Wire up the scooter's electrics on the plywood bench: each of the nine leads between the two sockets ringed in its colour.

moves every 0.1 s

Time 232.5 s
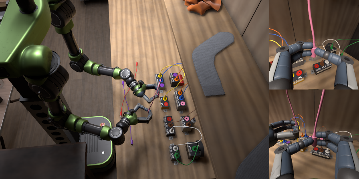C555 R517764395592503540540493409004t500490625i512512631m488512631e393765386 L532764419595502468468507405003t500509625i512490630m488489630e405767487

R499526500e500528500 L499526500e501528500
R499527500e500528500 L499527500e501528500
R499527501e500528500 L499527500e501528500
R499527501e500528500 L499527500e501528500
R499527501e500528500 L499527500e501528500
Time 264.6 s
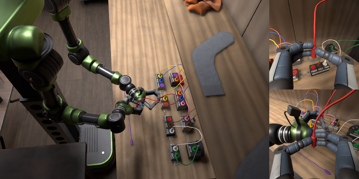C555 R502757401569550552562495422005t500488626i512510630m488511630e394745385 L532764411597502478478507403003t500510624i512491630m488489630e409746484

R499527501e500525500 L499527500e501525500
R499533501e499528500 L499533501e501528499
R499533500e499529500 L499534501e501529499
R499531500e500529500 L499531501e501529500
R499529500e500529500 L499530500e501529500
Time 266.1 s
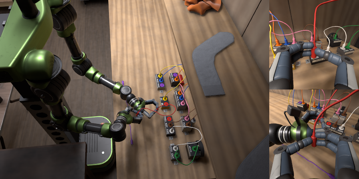C555 R503783401569550552562495422005t500488626i512510630m488511630e394771385 L532791411597502478478507403003t500510624i512491630m488489630e409772484

L499500500
L500500500
L504502499
L510505498
L520511496500501501500
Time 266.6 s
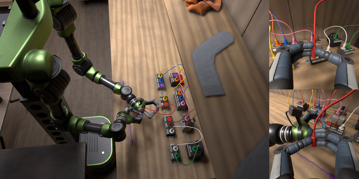C555 R503783402569550552562495422005t500488626i512510630m488511630e394771385 L533791411597502478478507403003t500510624i512491630m488489630e410772483

L528516494
L534520492
L536520492
L535519492500499500500
L531517493
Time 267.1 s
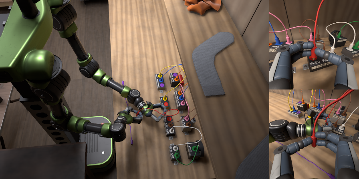C555 R503783401569550552562495422005t500488626i512510630m488511630e394771385 L546798408597503477477506403003t500510624i512491630m488489630e423769477

L523513495500499499500
L515508497
hold
L503501500
hold
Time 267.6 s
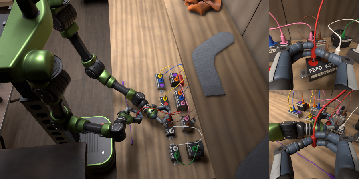C555 R503783401569550552562495422005t500488626i512510630m488511630e394771385 L553802406598502478478507403003t500510624i512491630m488489630e432766473

hold
hold
hold
hold
L500503500
L501506501499499500500
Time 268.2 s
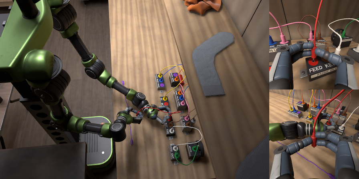C555 R503783401569550552562495422005t500488626i512510630m488511630e394771385 L553803406598502478478507403003t500510624i512491630m488489630e432765473

L502508501
L502508501
L501507500
L501507500
L499508501
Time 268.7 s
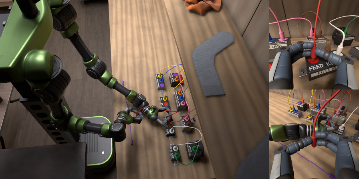C555 R503783401569550552562495422005t500488626i512510630m488511630e394771385 L554806406598502479479506402003t500510624i512491630m488489630e435764471

L498509501
L497511502
L495514502
L494517503
L494519503
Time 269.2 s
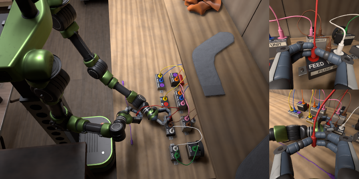C555 R502783402569550552562494422005t500488626i512510630m488511630e394771385 L554808406598501479479506402003t500510625i512491630m488488631e437763470

L494519503
L494520503
hold
hold
hold
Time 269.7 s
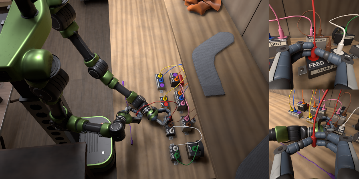C555 R502783402569550552562494422005t500488626i512510630m488511630e394771385 L554808406598499478479506402003t500509625i512490630m488488631e439762469

hold
hold
hold
L494519503
L495513503
L497507502
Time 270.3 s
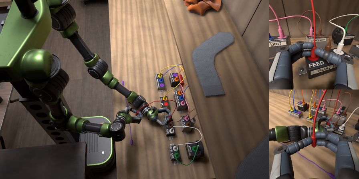C555 R502783402569550552562494422005t500488626i512510630m488511630e394771385 L554808406598500479479506402003t500509625i512490630m488488631e439762469

L497503502
R501500500 L497501502
L497502501
L497505501
L496509501
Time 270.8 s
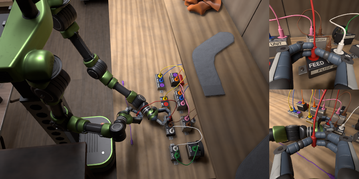C555 R503783401569550552562495422005t500488626i512510630m488511630e394771385 L554808406598501479479506402003t500510625i512490630m488488631e436763470

L495514502
L495519502
L494523503
L493526504
L493528504
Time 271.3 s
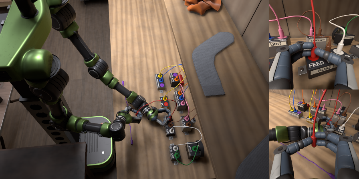C555 R502783402569550552562494422005t500488626i512510630m488511630e394771385 L554808406598499478478505403003t500509625i512490630m488488631e439761469

hold
hold
hold
hold
L503503499500500501500
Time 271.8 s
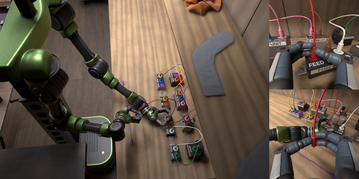C555 R501783402569550552562494422005t500488626i512510630m488511630e394771385 L553808406598498478478506403003t500509625i512490630m488488631e440761468

hold
L503503499500500500500
hold
hold
hold
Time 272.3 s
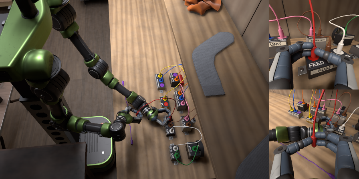C555 R502783402569550552562494422005t500488626i512510630m488511630e394771385 L554808406598498478478506403003t500509624i512490629m488488631e439762469

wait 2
Lt500485489i500516491m500518489
Lt500494497i500506497m500507497
Lt500501500i500499500m500500501
Lt500502500i500498500m500499500
Lt500504500i500497500m500498499
Lt500504501i500497501m500498499
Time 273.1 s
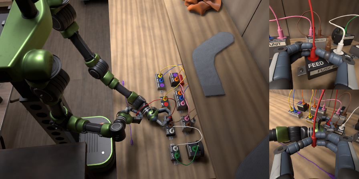C555 R502783402569550552562494422005t500488626i512510630m488511630e394771385 L554808406598498478478506403008t500512624i512488628m488485631e439762469

R500501500 Lt500504501
Li500497502m500499500
hold
hold
Lt500498500i500501500
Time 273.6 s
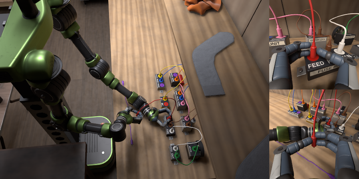C555 R502783401569550552562495422005t500488626i512510630m488511630e394771385 L555809406598498478478506403014t500515625i512484630m488484631e440761468

L499499501
L499498501
L497496501i500501499
L495493502i500502499
L492492502t500499500
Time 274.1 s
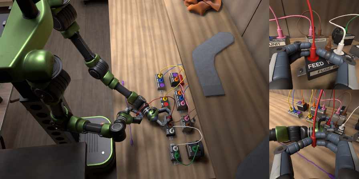C555 R503783401569550552562495422005t500488626i512510630m488511630e394771385 L554808406598498478478506403011t500513625i512485630m488484631e439762469

L489491503
L482488504500501500500
L475485506t500502501i500498500m500498499
R501500502501500499500 L466481510t500504503i500497501m500499500
R504500505502500497500 L459478514499501499500t500506504i500496501m500498500
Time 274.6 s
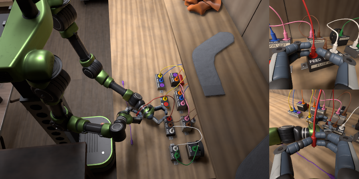C555 R503783402569550552562495422005t500488626i512510630m488511630e394771385 L546803408597499477478506403014t500515627i512484630m488483631e428767474

R511500512506501492500 L455478522498502498500t500505503m500499500
R519501519509501487500 L453480529497504497500
R528501527512503483500 L454484537497506497500t500502501
R534502532514505481500 L455487541498508497500
R538502535514507480500t500517489i500484490m500483490 L456488544499509499500
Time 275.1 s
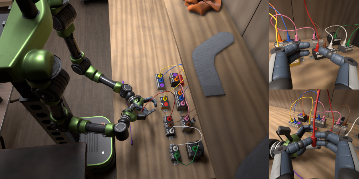C555 R512783410578529555559494419005t500488626i512510630m488511630e394771383 L528796420596496471471504404020t500519629i512482631m488482631e407772486

R539503536513509481500t500519486i500482488m500481488 L456489545501510500500
R538506536511511484500t500521483i500480486m500479486 L456489545502510501500
R537512535509513486500t500522482i500479485m500479485 L458489543503509502500
R536521533506513490500 L463490537503508503500
R537528531503511492500t500521483 L469492530504506504500
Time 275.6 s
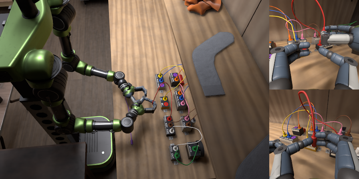C555 R528787424589505545545495411004t500489625i512510630m488511630e400772379 L512792436591499459459505409020t500519629i512482631m488482631e388772492

R540533527500508495500 L478495521503504503500
R544533525499505497500 L486497513502502502500
R546531523 L493498507501501501500
R544528521498501499500
R536522516 L499499501
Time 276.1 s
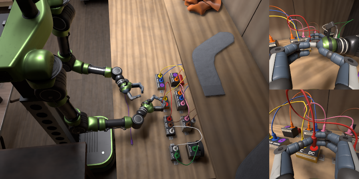C555 R545799433592501540540492409004t500489625i512510630m488511630e417772381 L508792441590503456456506410020t500519629i512482631m488482631e382771492

R525515511
R514508506
hold
hold
hold
hold
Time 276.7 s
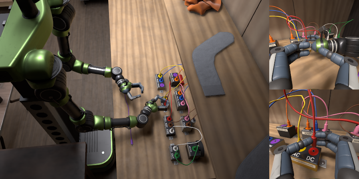C555 R550802435592502540540491409004t500489625i512510630m488511630e426771382 L508792441590503456456506410020t500519629i512482631m488482631e382771492

R498503501
R497506501
R497508501
R498508501
R500507501
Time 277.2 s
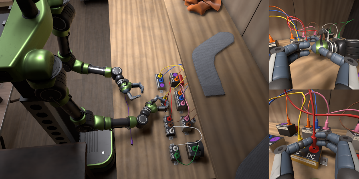C555 R550805435592502540540491409004t500489625i512510630m488511630e426771382 L508792441590503456456506410020t500519629i512482631m488482631e382771492

R501507501
R500508501
R499508500
R497511500
R496513499
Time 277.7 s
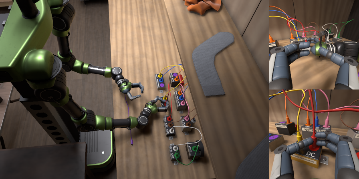C555 R550807435592501540540491409004t500490624i512510630m488511630e428771383 L508791441590503456456506410020t500519629i512482631m488482631e382771492

R495515499
R495516499
R495516499
R494516498
R494516498
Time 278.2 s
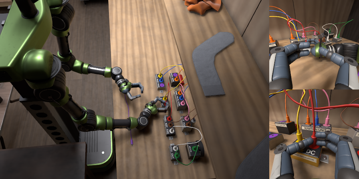C555 R550809435592500540540491409004t500490624i512511630m488511631e430771383 L508791441590503456456506410020t500519629i512482631m488482631e382771492

hold
hold
hold
R496511499
R497505500500500501500
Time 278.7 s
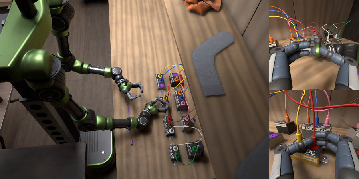C555 R550809435592501540540491409004t500490624i512511630m488511631e430771383 L508791441590503456456506410020t500519629i512482631m488482631e382771492

R498502500500500500500
R499499500t500516489i500483489m500483489
Rt500506497i500494497m500493497
R499499501t500499500i500501500m500501500
Rt500498500i500502500m500502500
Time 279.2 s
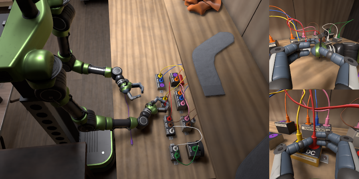C555 R550808435592501540540491409007t500489625i512512631m488513631e429771383 L508792441590503456456506410020t500519629i512482631m488482631e382771492

Rt500497500i500502499m500503499
Rt500497500i500502499
hold
Rm500501500
Rt500502500i500501500
hold
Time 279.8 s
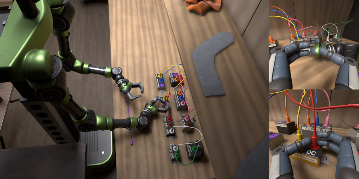C555 R550808436592501540540491409012t500487625i512515630m488515631e429771383 L508791441590503456456506410020t500519629i512482631m488482631e382771492

hold
Rt500499501i500502500m500502500
R498498500
R497496499
R495493499t500498502
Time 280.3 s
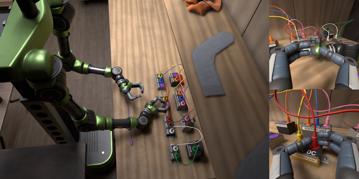C555 R550808436592501540540491409014t500486625i512517631m488517631e428771383 L508792441590503456456506410020t500519629i512482631m488482631e382771492

R494492498t500497503
R492491497t500496503
R488488495
R482484492t500497501i500501500m500501500 L499499500
R475478489501500500500t500498501
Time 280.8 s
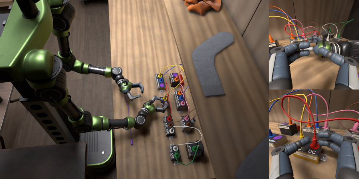C555 R546804434592501540540491409019t500482629i512517631m488518631e423772382 L508791441590503456456506410020t500519629i512482631m488482631e382771492

R469473486501500501500t500498501 L498498500
R465469485i500501500 L497498501
R464469484501500502500 L497498501
R470473487 L497498501500501500500
R477480490501500501500
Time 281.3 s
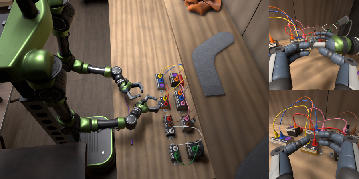C555 R533793428592503540540493409021t500480630i512518631m488518631e407773379 L507791441590503456456506410020t500519629i512482631m488482631e381771492

R486488494
hold
hold
hold
hold
B500501500
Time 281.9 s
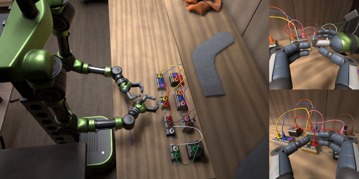C555 R531791427592503540540493409021t500480630i512518631m488518631e403772379 L508791441590503456456506411020t500519629i512482631m488482631e381771492

B500507500
B500518500
B500532500
B500545500
B500554500
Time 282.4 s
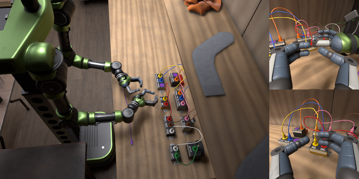C555 R530791442592502540540494409021t500480630i512518631m488518631e402772391 L506791455590503456456507411020t500519629i512482631m488482631e380771504

B500560500
B500563500
B500563500
B500560500
B500554500
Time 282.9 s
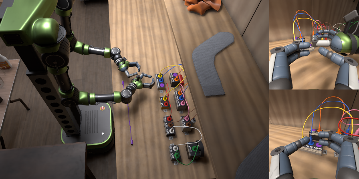C555 R527791475592503540540493408021t500480630i512518631m488518631e399772423 L503791489590503456456506411020t500519629i512482631m488482631e377771537

R499499499 B500545500
B499533500
B499521500
hold
hold
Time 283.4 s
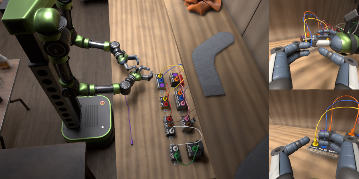C555 R525791488592502540540493408021t500480630i512518631m488518631e397772439 L501791502590503456455506411020t500519629i512482631m488482631e376771552

hold
hold
hold
hold
hold
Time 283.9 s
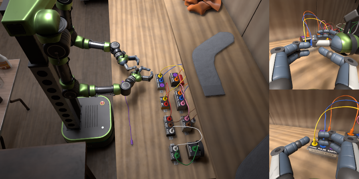C555 R525791488592502540540493409021t500480630i512518631m488518631e397772439 L502791501590503456456506411020t500519629i512482631m488482631e376771552

hold
hold
hold
R499497500 L499497500
R499490500e500491500 L499490500e500491500
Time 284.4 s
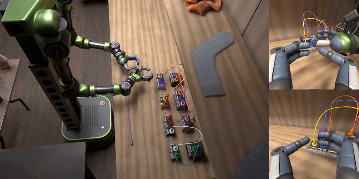C555 R525791488592502540540493408021t500480630i512518631m488518631e397772439 L502791501590503456456506411020t500519629i512482631m488482631e376771552

R499481500e500482500 L499481500e500482500
R499471500e499474500 L499471500e499474500
R498467500e499471500 L499467500e499471500
R499466500e499471500 L499466500e499471500
R499468500e500471500 L499468500e499471500
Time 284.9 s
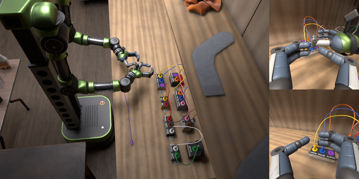C555 R525780488592503540540493408021t500480630i512518631m488518631e397764439 L502780501590503456456506411020t500519629i512482631m488482631e375762552

R499469500e500471500 L499469500e500471500
R499473500e500471500 L499473500e500471500
R499480500e501474500 L499481500e501474500
hold
hold
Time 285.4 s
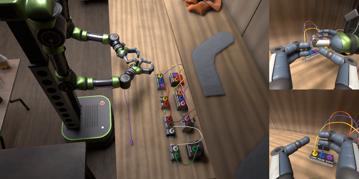C555 R525772488592503540540493408021t500480630i512518631m488518631e397753439 L502772501590503456456506411020t500519629i512482631m488482631e376752552

L499498500
hold
hold
R497501494497499498500 L497501499501502501500
R494504486493499497500 L495504498503505502500
R489509471485498494500 L492508497506511504500
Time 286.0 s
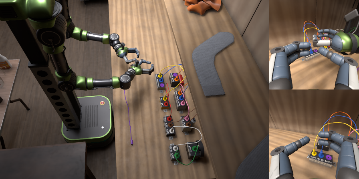C555 R525772486592502540540491409021t500480630i512518631m488518631e397753439 L501772501589504454454507411020t500519629i512482631m488482631e376751552

R485514457478496492500 L489513496509516506500
R482519444472495491500 L486517495512519509500
R480521437468494491500 L484520493515521511500
R478523432465493493500 L484521493518522512500
R477523430464493495500 L484522493519522512500
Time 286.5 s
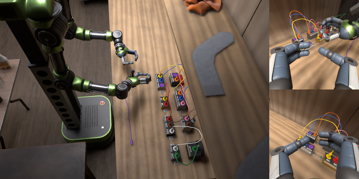C555 R519779466589507545543455422021t500480630i512518631m488518631e392752442 L496779498574522436433514427020t500519629i512482631m488482631e381752550

R477524428463493498500 L483523493521521513500
R477524427463493501500 L483523492523519513500
R476524426463493504500 L482523491525518513500
R476523425464493507500 L482523491526517512500
R475523425464493511500 L482523490528515511500
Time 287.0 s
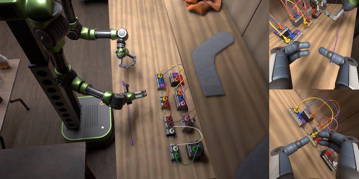C555 R510789438584530545550425457021t500480630i512518631m488518631e395753445 L489789495550553431414519452020t500519629i512482631m488482631e391753550

R476523425465494514500 L482523490529514511500
R476523425467495517500 L482523489530512510500
R477524425469496519500 L482523489531510509500
R477523425470497522500 L481524488532508507500
R477523425472498524500 L481524488533507505500
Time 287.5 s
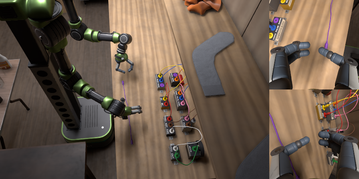C555 R500799409571563531568427494021t500480630i512518631m488518631e402753441 L482799491532582452406522475020t500519629i512482631m488482631e399753548

R478523425474500526500 L480524487533505504500
R478523426476501528500 L480523487533503502500
R479522428479503529500 L481523488532501501500
R481520433482504529500 L482522489531501499500
R485516446486505524500 L485518491525500498500
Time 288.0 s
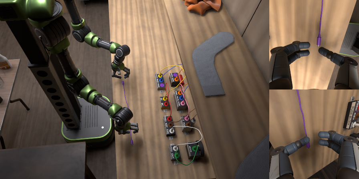C555 R491810380542590507590457511021t500480630i512518631m488518631e415752431 L475809487527596491404526490020t500519629i512482631m488482631e405752542

R489511461490504518500 L488513493518500498500
R493506477
L495503499505500499500
R498500497498501502500
hold
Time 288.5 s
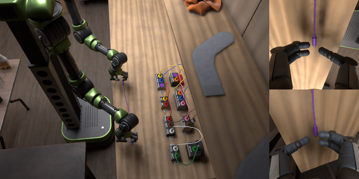C555 R488813370528596498596473511021t500480630i512518631m488518631e421751426 L472813485529595507405530495020t500519629i512482631m488482631e407752539

hold
hold
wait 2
L499499501
hold
hold
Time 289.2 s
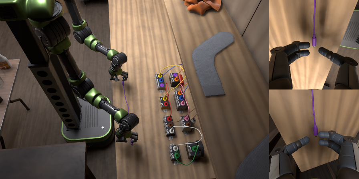C555 R488813370527596498596473510021t500480630i512518631m488518631e421751426 L472813485529595507405530495020t500519629i512482631m488482631e407752539

R503505503499500506500 L503506499499497508500
R507511505499500512500 L507512498498495514500
R510516506498500516500 L509517497498494518500
R510518505498501516500 L509520497498494518500
R507518504498501514500 L507520498498495516500
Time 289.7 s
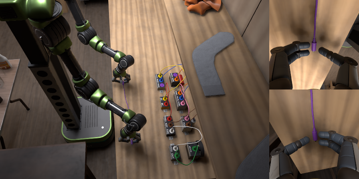C555 R490817371514599496599487510021t500480630i512518631m488518631e429748423 L474817484514599507402514489020t500519629i512482631m488482631e415749534

R504516504499501511500 L504518499498496512500
R501513502499500507500 L501514501499497508500
R499510502500500504500 L499510501
L499506501
R499504501
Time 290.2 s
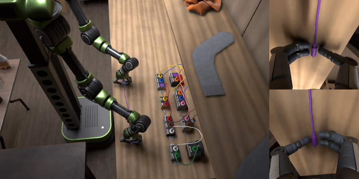C555 R491822371503600495599497510020t500482628i512518631m488518631e435746420 L475822484502600506401502485019t500518628i512482631m488482631e422747531

hold
Rt500502502i500496500m500496500 Lt500498502i500504500m500504500
Rt500503502i500495500m500495500 Lt500497502i500505500m500505500
Ri500495500m500495500 Lm500505500
Rt500503501i500495500m500495500 Lt500497501i500505500m500505500
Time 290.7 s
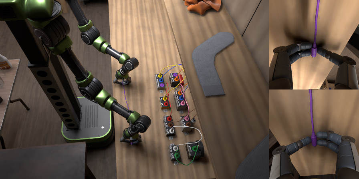C555 R491822371503600495599498510012t500485628i512514631m488514631e436745420 L474822484501600506401502485012t500515628i512486630m488486631e422747531

Rt500503501i500495500m500495500 Lt500497501i500505500m500505500
Rt500499501i500495500m500499500 Lt500502502i500505500m500502500
Rt500501500i500498499m500498499 Lt500499500i500501499m500502498
Rt500506497i500496497m500494497 Lt500494497i500504497m500505496
Rt500512493i500493495m500491494 Lt500489494i500507496m500509495
